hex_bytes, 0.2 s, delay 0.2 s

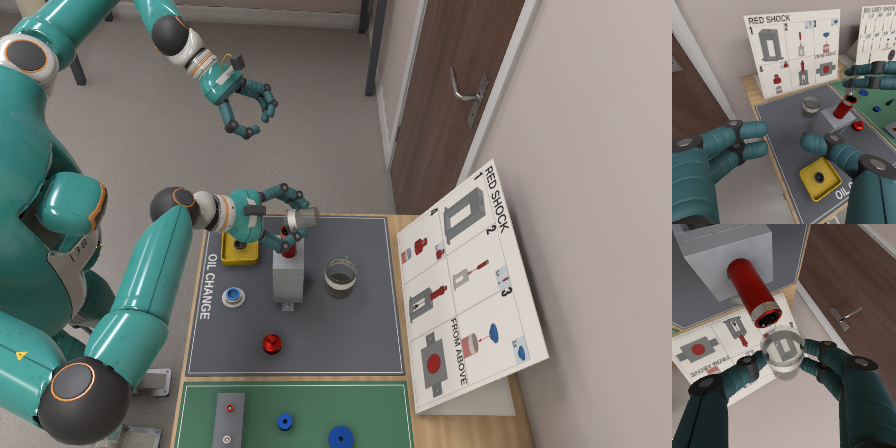R -14 735 587, 78 50 37, -13 -45 88, 33, tips 0 -25 145, 12 25 146, -12 25 146. L -90 697 789, 74 58 -34, -42 0 -91, 30, tips 0 24 129, 12 -23 130, -12 -23 131. Base. Camera 972, 6 78 62, 100 -7 0

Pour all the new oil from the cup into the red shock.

7E37D881692B9409AFDAD800800800800800800800800800800800800800800800C1C800800800800800800800800800800800800
